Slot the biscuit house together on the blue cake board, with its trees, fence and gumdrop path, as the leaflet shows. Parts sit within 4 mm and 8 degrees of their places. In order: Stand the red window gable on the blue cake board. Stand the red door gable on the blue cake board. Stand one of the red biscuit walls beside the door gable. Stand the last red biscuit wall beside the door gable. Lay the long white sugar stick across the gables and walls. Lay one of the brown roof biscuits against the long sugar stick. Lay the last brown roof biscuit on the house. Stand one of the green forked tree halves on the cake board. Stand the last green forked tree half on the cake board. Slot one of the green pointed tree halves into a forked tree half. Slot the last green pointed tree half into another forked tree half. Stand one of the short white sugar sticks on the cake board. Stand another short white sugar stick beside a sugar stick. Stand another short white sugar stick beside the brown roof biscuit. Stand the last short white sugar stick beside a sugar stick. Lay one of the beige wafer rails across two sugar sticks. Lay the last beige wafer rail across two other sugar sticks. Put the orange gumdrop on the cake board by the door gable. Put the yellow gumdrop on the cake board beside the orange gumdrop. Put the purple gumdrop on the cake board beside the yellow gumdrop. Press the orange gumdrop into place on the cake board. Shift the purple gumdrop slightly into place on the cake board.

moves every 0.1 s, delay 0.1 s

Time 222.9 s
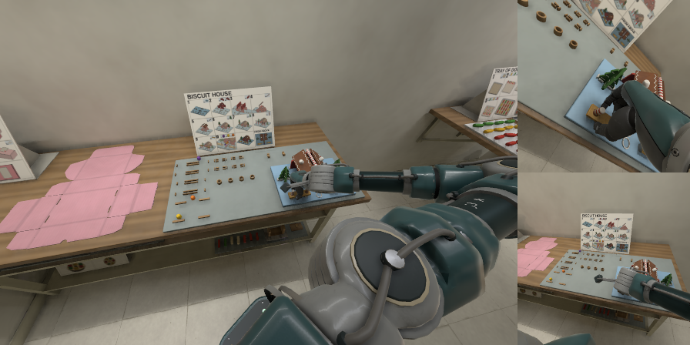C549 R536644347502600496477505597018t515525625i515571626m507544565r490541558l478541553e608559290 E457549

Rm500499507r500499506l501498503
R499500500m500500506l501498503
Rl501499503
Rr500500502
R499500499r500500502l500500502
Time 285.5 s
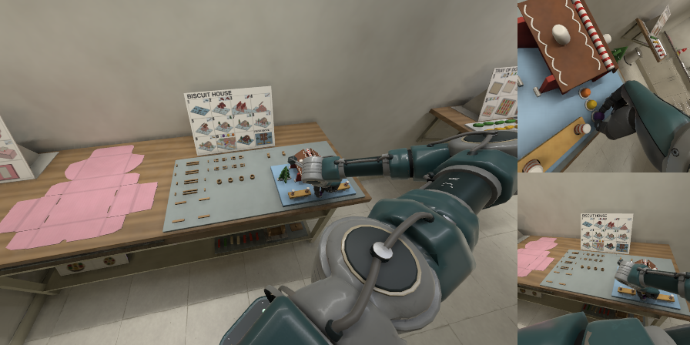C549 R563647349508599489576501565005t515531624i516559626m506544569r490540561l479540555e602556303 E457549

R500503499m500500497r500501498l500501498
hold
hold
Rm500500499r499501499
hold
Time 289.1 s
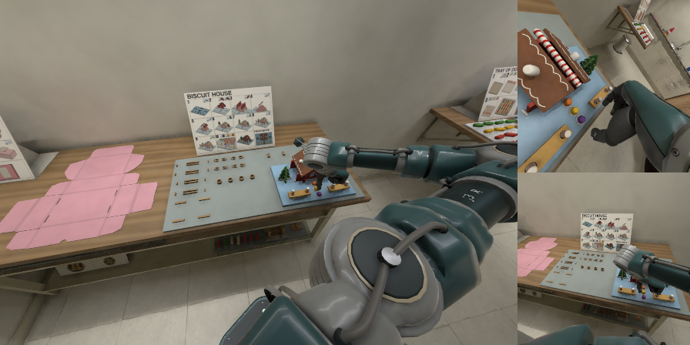C549 R564630348503600494590500544032t515515625i515579625m506544574r490540566l479539559e607557295 E457549

R536480483504513502500e516501456
R542476481502509501500e517502447
R540477483501505501500e513499450
R532482487e508496460
R524486490
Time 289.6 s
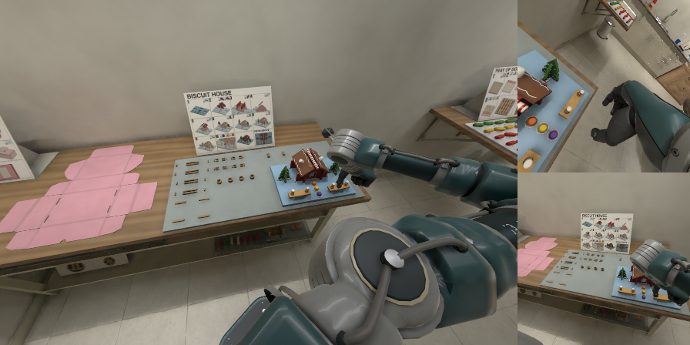C549 R581620341499600499596501527032t515515625i515579625m506544574r490540566l479539559e613556272 E457549

R515491494
hold
R501499500
hold
hold
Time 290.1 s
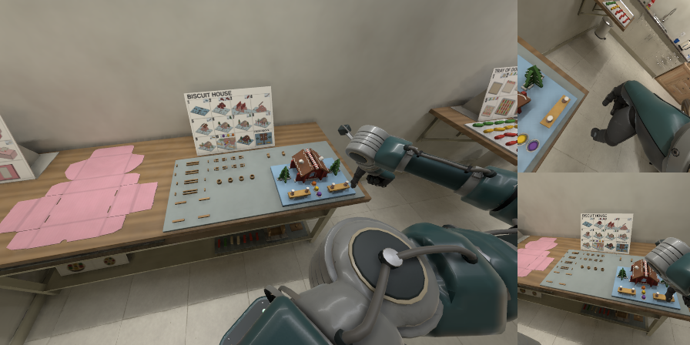C549 R587617339499600499596501528032t515515625i515579625m506544574r490540566l479539559e614556267 E457549

hold
hold
R498500500
hold
R498500500
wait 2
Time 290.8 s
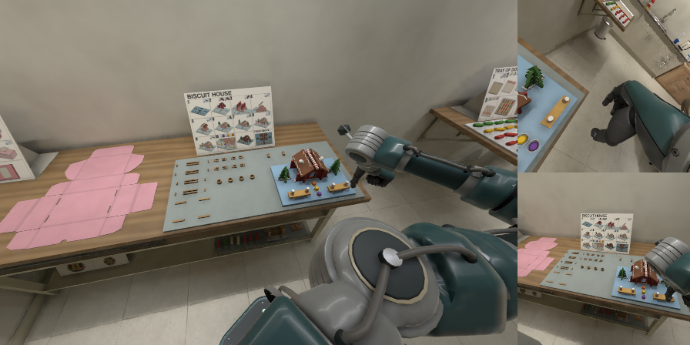C549 R587617339499600499596501528032t515515625i515579625m506544574r490540566l479539559e614556268 E457549

hold
hold
hold
hold
hold
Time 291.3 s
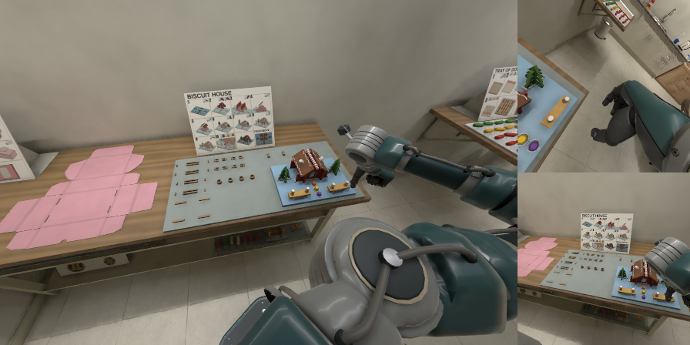C549 R587617339499600499596501528032t515515625i515579625m506544574r490540566l479539559e613556268 E457549

hold
hold
hold
hold
hold
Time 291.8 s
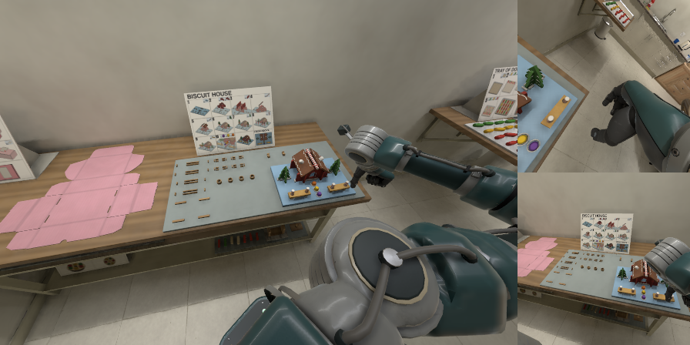C549 R587617339499600499596501528032t515515625i515579625m506544574r490540566l479539559e613556268 E457549

done
